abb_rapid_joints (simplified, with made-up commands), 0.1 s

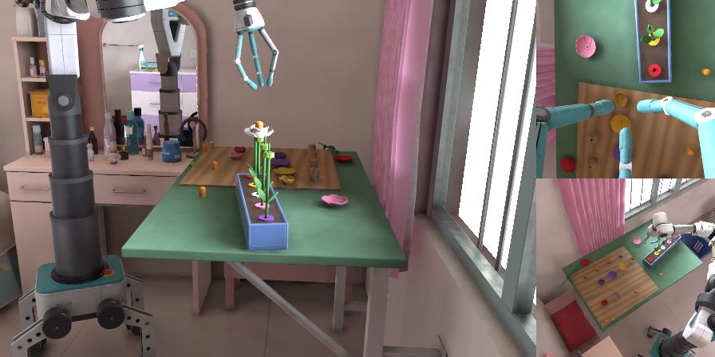R joints 82 77 -72 118 81 -94 -91, 526 -445 1105, 20 -10 -98, -64 74 -20, 32, tips 0 -23 200, 19 11 200, -19 11 199. Torso joints 437. Base. Camera 22 -1792 1253, 35 89 -28, 93 -36 2
MoveAbsJ [81.8,76.6,-72.0,118.5,80.7,-94.5,-90.9], v10, fine, tool0;
g_MoveTo 32.1;
Set_thumb [0.0,-22.9,199.8];
Set_index [19.3,11.3,199.7];
Set_middle [-19.1,11.2,199.3];
Set_torso [437.0];
Set_base [0.0,0.0,0.0];

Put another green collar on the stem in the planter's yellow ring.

MoveAbsJ [79.4,71.8,-74.1,126.9,73.9,-93.1,-101.1], v400, fine, tool0;
g_MoveTo 31.9;
Set_thumb [0.0,-22.9,199.7];
Set_index [19.2,11.1,199.7];
Set_middle [-19.2,11.2,199.2];
